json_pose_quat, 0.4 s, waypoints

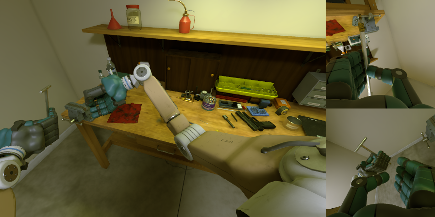R 639 38 346, 16 94 -32, 47 -35 -81, 22, tips 0 11 166, 43 58 184, 14 58 184, -14 58 184, -43 58 184. L 686 234 293, 98 -15 -16, 19 93 33, 0, tips 0 -23 154, 43 -43 185, 14 -43 185, -14 -43 185, -43 -43 185. Camera 96 -39 694, 67 -36 -65, -46 -89 0
{"right": {"position": [0.639, 0.038, 0.346], "rotation": [0.547, -0.797, -0.154, -0.203], "gripper": 0.022, "thumb": [0.000, 0.011, 0.166], "index": [0.043, 0.058, 0.184], "middle": [0.014, 0.058, 0.184], "ring": [-0.014, 0.058, 0.184], "little": [-0.043, 0.058, 0.184]}, "left": {"position": [0.686, 0.234, 0.293], "rotation": [0.645, 0.183, 0.739, 0.061], "gripper": 0.000, "thumb": [0.000, -0.023, 0.154], "index": [0.043, -0.043, 0.185], "middle": [0.014, -0.043, 0.185], "ring": [-0.014, -0.043, 0.185], "little": [-0.043, -0.043, 0.185]}}

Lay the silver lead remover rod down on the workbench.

{"right": {"position": [0.645, 0.052, 0.360], "rotation": [0.532, -0.836, -0.068, -0.112]}, "left": {"position": [0.682, 0.252, 0.303], "rotation": [0.641, 0.318, 0.660, 0.227], "thumb": [0.000, -0.029, 0.150], "index": [0.043, -0.035, 0.184], "middle": [0.014, -0.035, 0.184], "ring": [-0.014, -0.035, 0.184], "little": [-0.043, -0.035, 0.184]}}
